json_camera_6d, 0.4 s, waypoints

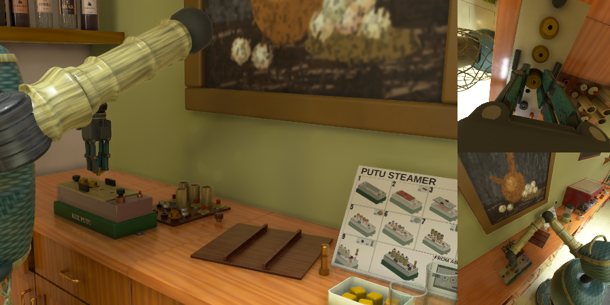R -426 41 1642, -1 98 18, 67 -13 73, 25. Base. Camera 536, 1 -98 -19
{"arm": {"position": [-0.426, 0.041, 1.642], "rotation": [-0.739, -0.134, 0.660, 0.673, -0.126, 0.728], "gripper": 0.025}, "base": [0.000, 0.000, 0.000]}

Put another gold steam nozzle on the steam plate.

{"arm": {"position": [-0.425, 0.045, 1.641], "rotation": [-0.740, -0.133, 0.660, 0.673, -0.127, 0.729], "gripper": 0.020}, "base": [0.000, 0.000, 0.000]}
